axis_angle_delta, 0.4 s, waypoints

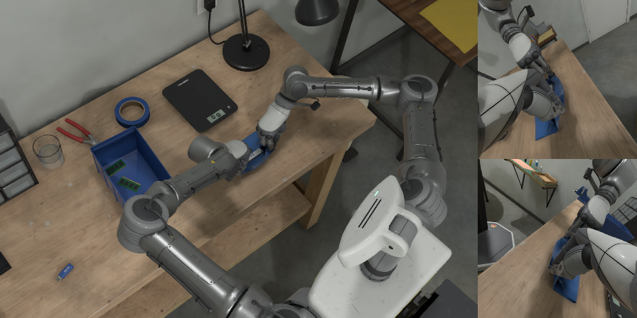R 562 -259 44, -9 4 -99, -4 100 4, 0, tips 17 41 136, 18 55 136, 7 49 68, -11 46 60. L 564 -125 44, -9 -5 -100, -5 100 -4, 0, tips 17 -43 135, 18 -56 136, 7 -49 68, -11 -46 60. Base. Camera -20 543 1586, 34 -38 -86, -68 -73 5

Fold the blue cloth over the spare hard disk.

right position: 4.1 -0.2 -0.1; rotation: -0.05 1.00 0.02 15.9; thumb: 0.4 2.8 -1.1; index: 0.5 -2.4 -1.1; middle: 0.0 0.0 0.0; ring: 0.0 0.0 0.0
left position: 3.9 0.7 0.0; rotation: -0.04 1.00 0.03 15.8; thumb: 0.3 -2.5 -1.0; index: 0.4 2.5 -1.2; middle: 0.0 0.0 0.0; ring: 0.0 0.1 0.0
base: 0.0 0.0 0.0
